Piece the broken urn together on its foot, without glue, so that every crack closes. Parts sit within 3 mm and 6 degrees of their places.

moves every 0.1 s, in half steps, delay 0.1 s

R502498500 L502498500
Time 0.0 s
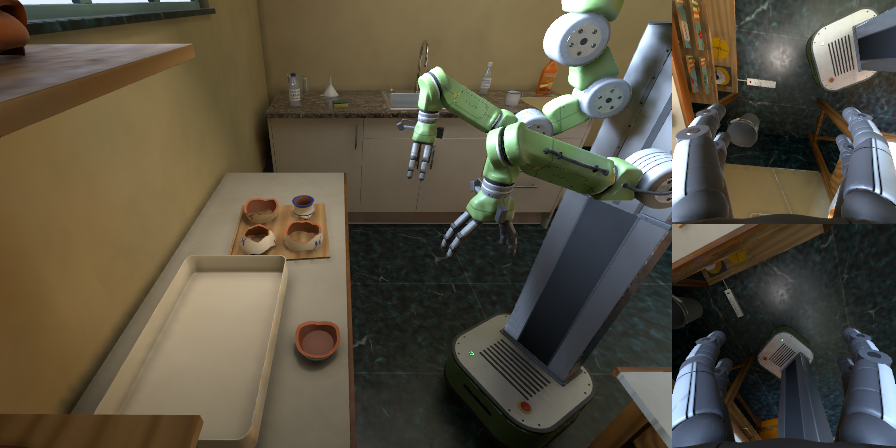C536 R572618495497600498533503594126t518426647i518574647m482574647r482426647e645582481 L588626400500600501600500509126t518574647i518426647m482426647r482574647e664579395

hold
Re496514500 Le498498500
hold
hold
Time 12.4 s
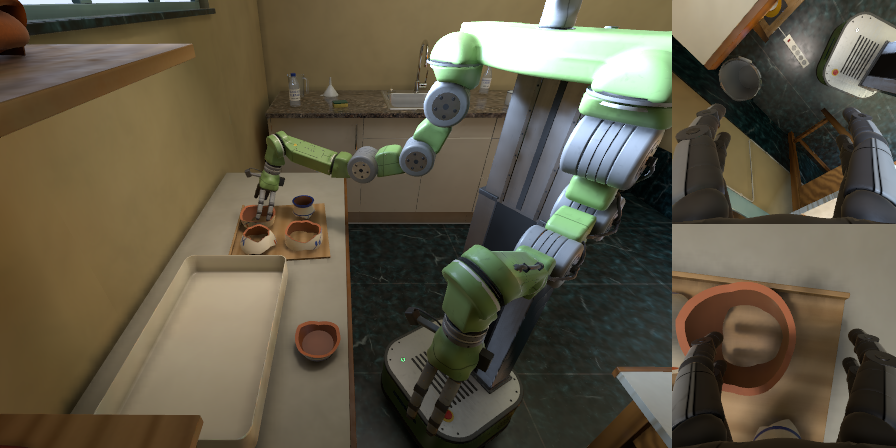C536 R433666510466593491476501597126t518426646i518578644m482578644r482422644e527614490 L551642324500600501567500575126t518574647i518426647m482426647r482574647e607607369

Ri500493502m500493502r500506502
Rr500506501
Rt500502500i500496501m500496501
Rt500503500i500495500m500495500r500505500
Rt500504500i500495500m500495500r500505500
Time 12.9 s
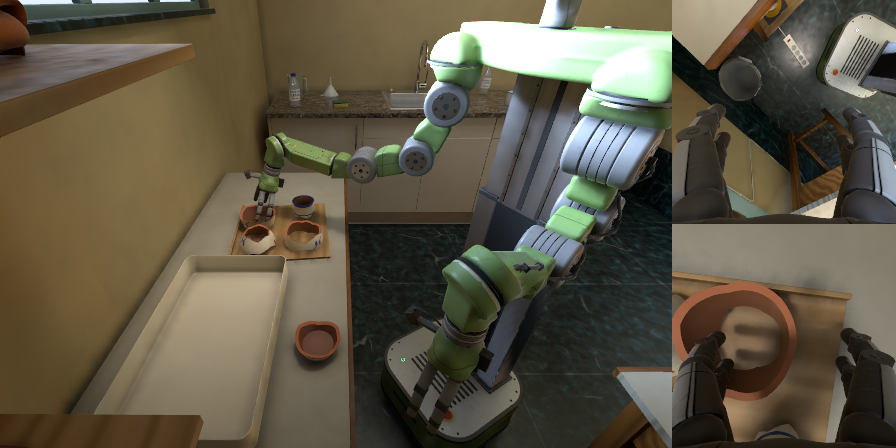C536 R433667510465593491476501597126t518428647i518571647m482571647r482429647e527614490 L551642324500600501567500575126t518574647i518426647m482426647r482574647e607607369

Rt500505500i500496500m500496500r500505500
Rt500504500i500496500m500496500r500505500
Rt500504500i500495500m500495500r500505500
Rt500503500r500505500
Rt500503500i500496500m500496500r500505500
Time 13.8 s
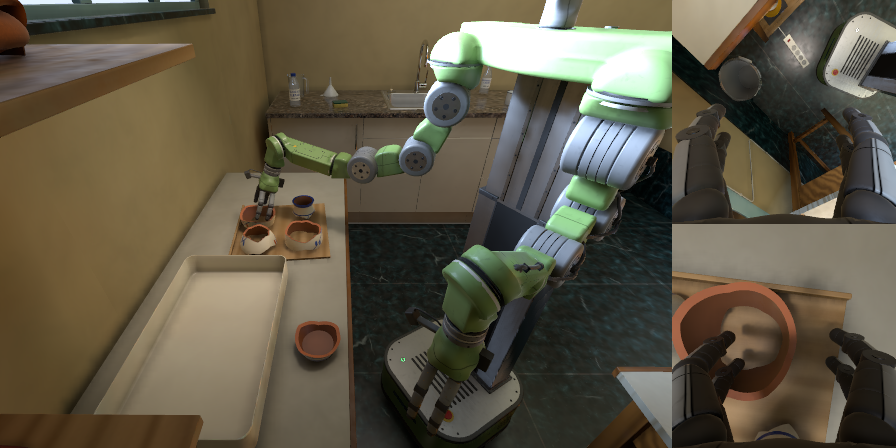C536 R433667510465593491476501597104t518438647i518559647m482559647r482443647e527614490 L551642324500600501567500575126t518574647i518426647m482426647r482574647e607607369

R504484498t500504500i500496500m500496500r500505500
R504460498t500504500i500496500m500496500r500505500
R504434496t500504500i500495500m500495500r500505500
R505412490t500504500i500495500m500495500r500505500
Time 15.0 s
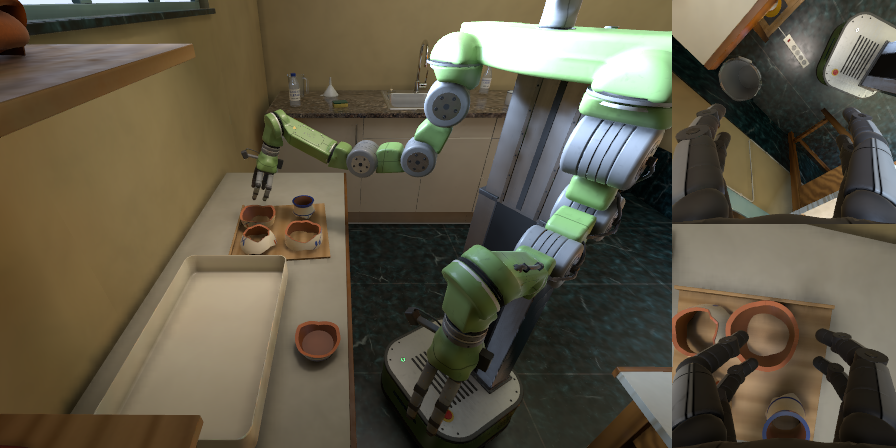C536 R434647507465593491476501597073t518453647i518543647m482543647r482460647e527608490 L551642324500600501567500575126t518574647i518426647m482426647r482574647e607607369

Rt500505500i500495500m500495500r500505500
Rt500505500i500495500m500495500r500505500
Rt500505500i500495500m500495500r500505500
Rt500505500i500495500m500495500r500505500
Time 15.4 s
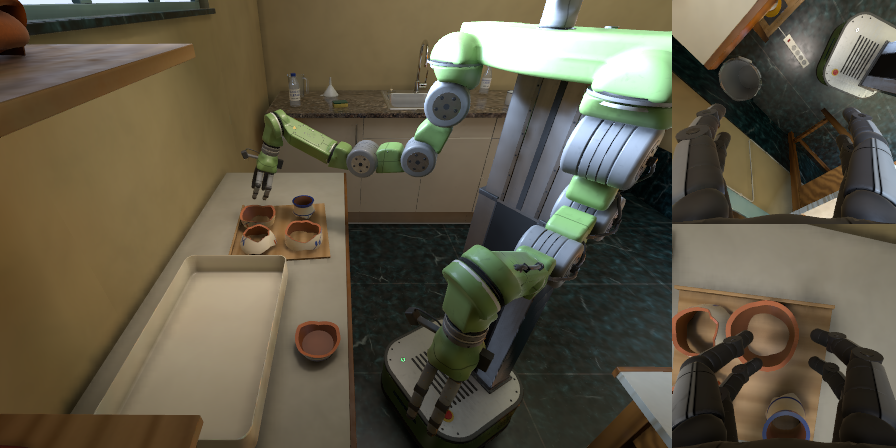C536 R434647507465593491476501597062t518459647i518537647m482537647r482466647e527608490 L551642324500600501567500575126t518574647i518426647m482426647r482574647e607607369

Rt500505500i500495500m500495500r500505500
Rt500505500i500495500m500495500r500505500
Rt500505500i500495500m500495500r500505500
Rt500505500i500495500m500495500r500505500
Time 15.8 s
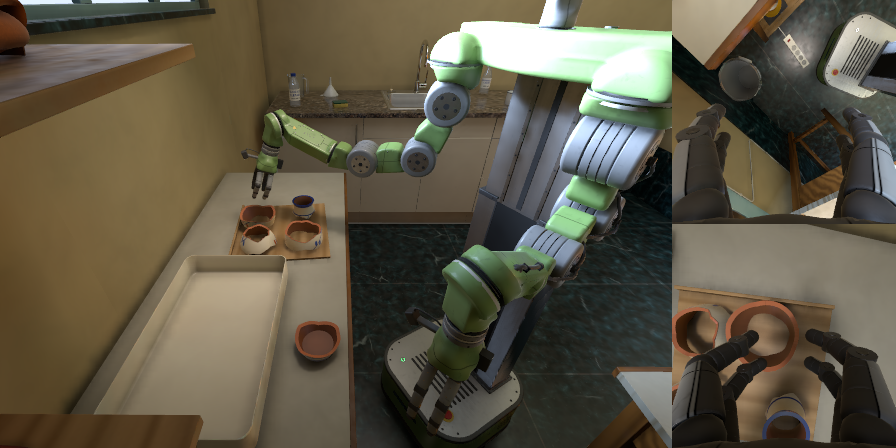C536 R434647507465593491476501597050t518465647i518531647m482531647r482472647e527608490 L551642324500600501567500575126t518574647i518426647m482426647r482574647e607607369

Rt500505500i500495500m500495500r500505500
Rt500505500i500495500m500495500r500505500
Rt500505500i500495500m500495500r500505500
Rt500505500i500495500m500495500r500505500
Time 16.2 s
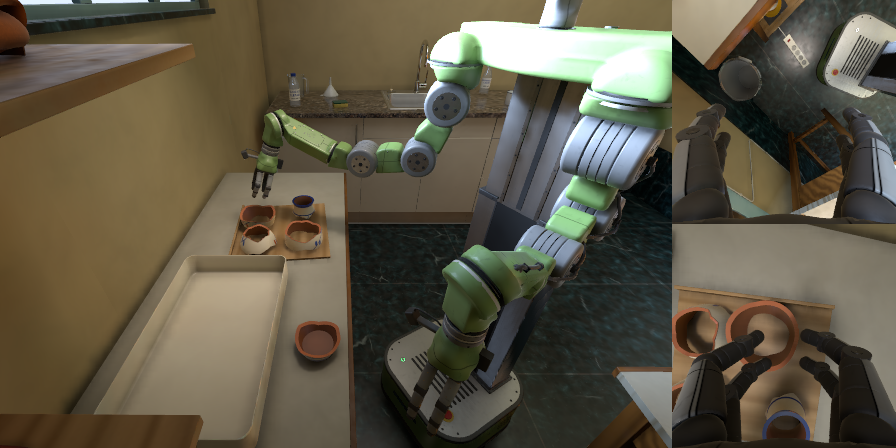C536 R434647507465593491476501597038t518471647i518526647m482526647r482477647e527608490 L551642324500600501567500575126t518574647i518426647m482426647r482574647e607607369

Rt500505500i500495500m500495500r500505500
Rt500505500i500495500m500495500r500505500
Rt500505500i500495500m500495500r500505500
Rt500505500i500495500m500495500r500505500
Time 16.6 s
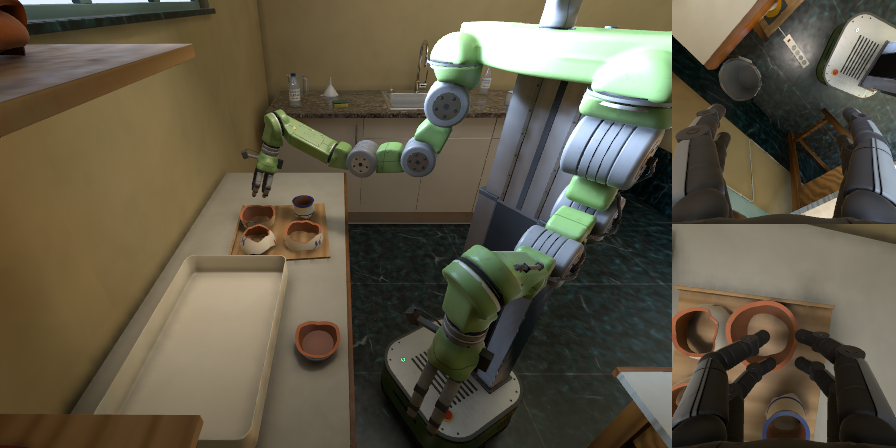C536 R434647507465593491476501597026t518478647i518520647m482520647r482483647e527608490 L551642324500600501567500575126t518574647i518426647m482426647r482574647e607607369

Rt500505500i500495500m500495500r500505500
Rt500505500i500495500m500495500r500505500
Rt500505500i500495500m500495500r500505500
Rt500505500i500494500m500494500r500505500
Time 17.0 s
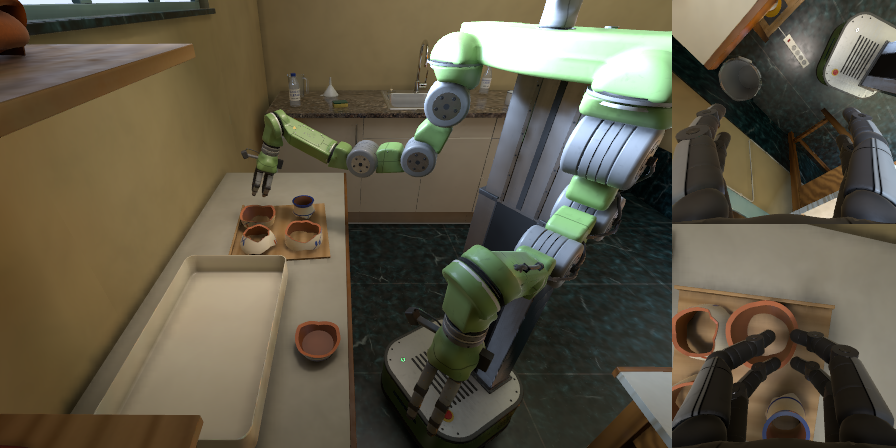C536 R434647507465593491476501597014t518484647i518514647m482514647r482489647e527608490 L551642324500600501567500575126t518574647i518426647m482426647r482574647e607607369

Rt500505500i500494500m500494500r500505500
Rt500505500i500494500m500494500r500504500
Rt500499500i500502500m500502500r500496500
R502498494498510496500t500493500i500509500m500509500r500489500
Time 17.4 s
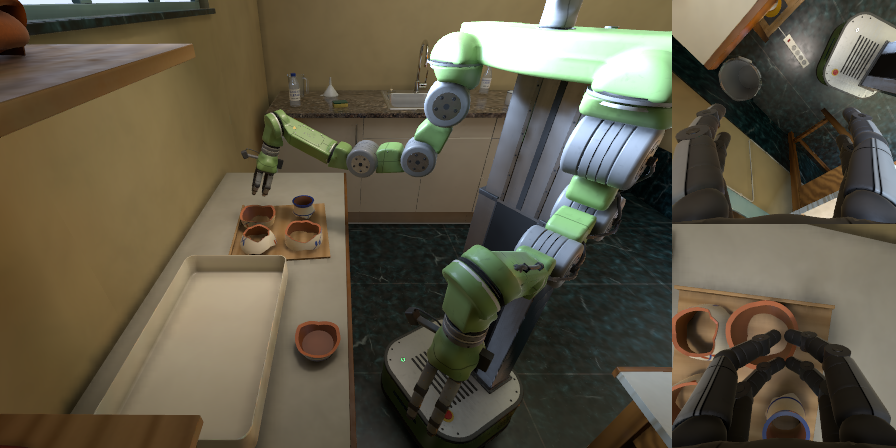C536 R434647507465593491476501597001t518490647i518508647m482508647r482494647e527608490 L551642324500600501567500575126t518574647i518426647m482426647r482574647e607607369

R499498488493524490500t500487500i500515500m500514500r500484500
R497500484491542484500t500484500i500518500m500518500r500482500
R495502482489558479500t500483500i500519500m500519500r500481500
R495502482489568477500t500482500i500519500m500519500r500481500
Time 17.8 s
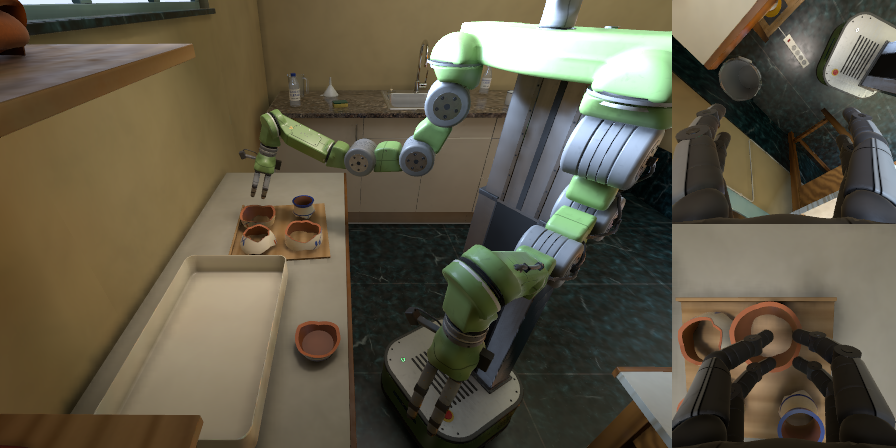C536 R433647505470595492492506600025t518478647i518520647m482520647r482479647e524606489 L551642324500600501567500575126t518574647i518426647m482426647r482574647e607607369

R497500480489570477500t500482500i500519500m500519500r500481500
R497502482491570476500t500482499i500519499m500519499r500481499
R497502482495572476500t500482499i500519499m500519499r500481499
R497502482499568478500t500482500i500519500m500519500r500481500
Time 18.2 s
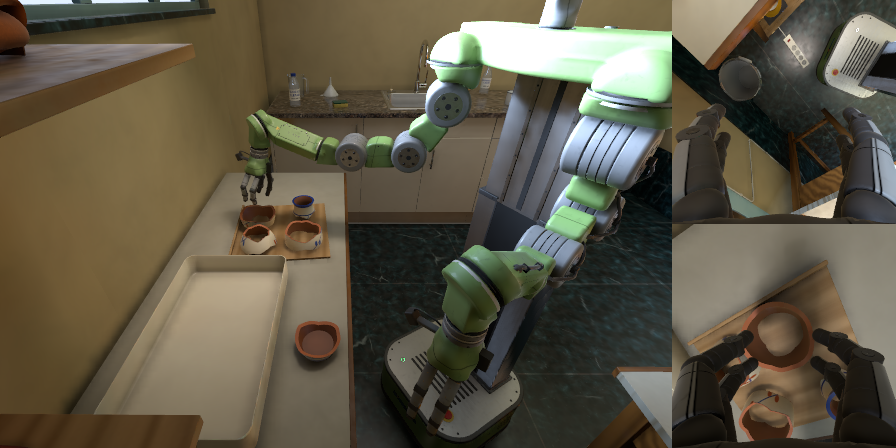C536 R432648502484599496542510590071t518456647i518543647m482543647r482457647e516601487 L551642324500600501567500575126t518574647i518426647m482426647r482574647e607607369

R497504482501562482500t500482500i500519500m500518500r500482500
R499504486501548486500t500483500i500518500m500518500r500482500
R499502490502534492500t500484498i500518497m500518497r500482497
R502502496502520496500t500487496i500514495m500514495r500486495
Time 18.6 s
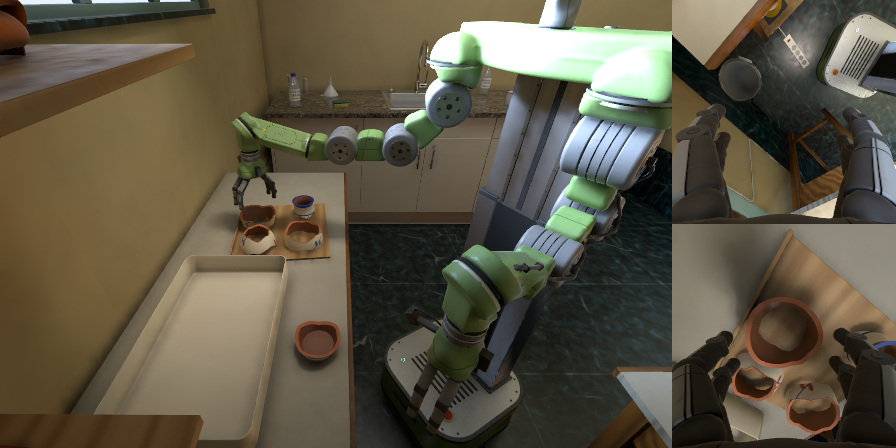C536 R432650498498600500578502563119t518432647i518567647m482567647r482433647e509595485 L551642324500600501567500575126t518574647i518426647m482426647r482574647e607607369

R502500498500510498500t500493497
Rt500495498i500504498r500496498
Rt500498499
R504500500
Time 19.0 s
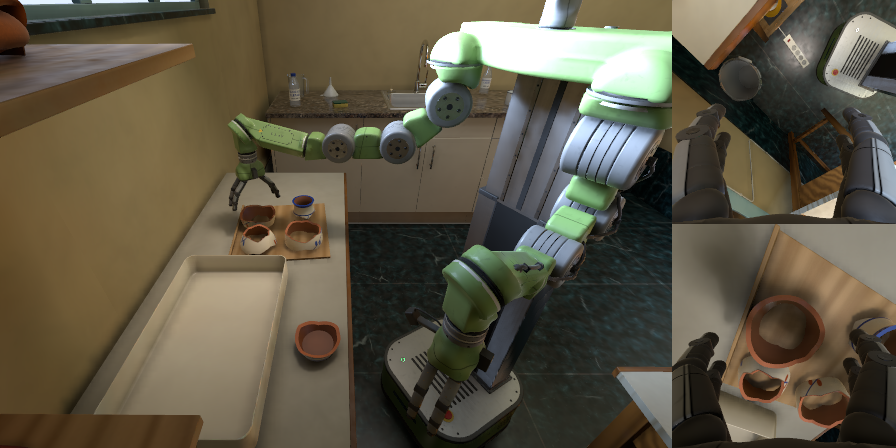C536 R431650498500600500584500555126t518419643i518580643m482580643r482420643e507593485 L551642324500600501567500575126t518574647i518426647m482426647r482574647e607607370

hold
hold
R504512498
R506530498
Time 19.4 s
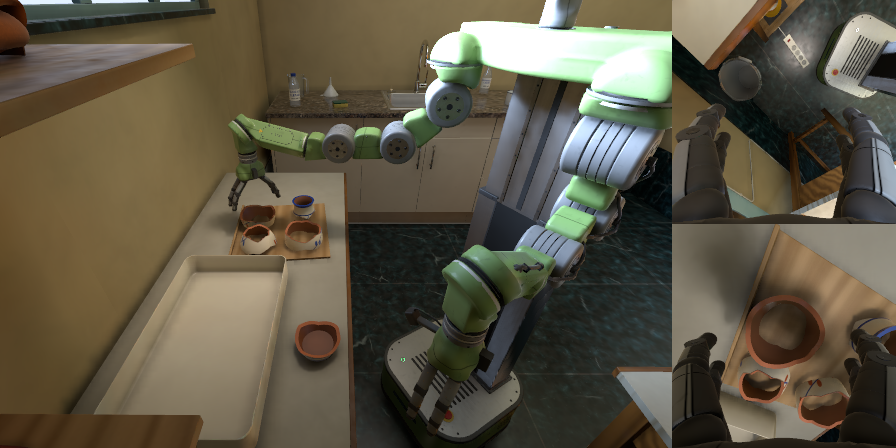C536 R431650498500600500583500555126t518418642i518581643m482581642r482419643e508594485 L551642324500600501567500575126t518574647i518426647m482426647r482574647e607607369

R506546498
R504554498
R504552498
R504542498t500504502i500498501r500502501
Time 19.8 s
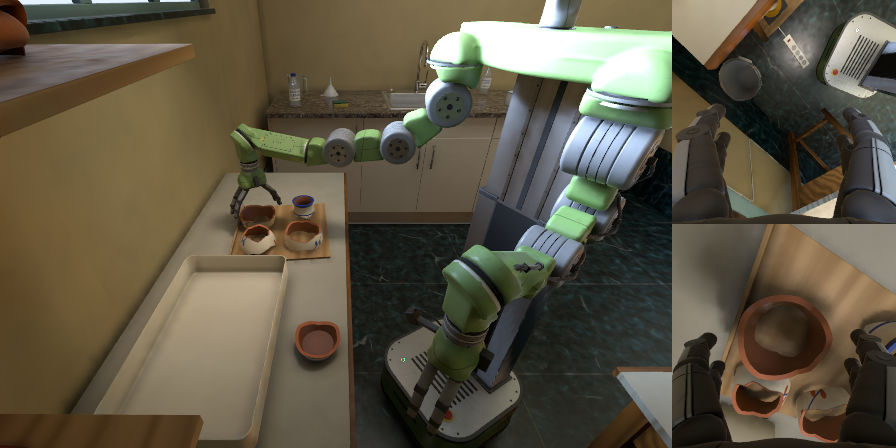C536 R432659498500600500583500555126t518418642i518581643m482581642r482419643e508597484 L551642324500600501567500575126t518574647i518426647m482426647r482574647e607607369

R502528500t500507504i500495503m500497502r500505503
R504520500i500495503r500505503
R504510500i500495503m500497502r500505503
Rt500502501i500494502m500496503r500506502
